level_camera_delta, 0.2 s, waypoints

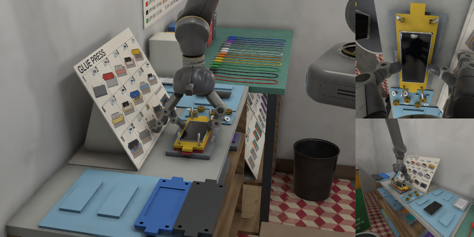R 44 570 1281, 3 100 0, -97 3 23, 56, tips 0 -41 164, 30 104 172, 0 38 165, -30 100 174. Base. Camera 616, 0 39 92, 100 1 0

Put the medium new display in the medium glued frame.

R503476500500500501503t500498502i500507496m500502503r500508495 B500500500
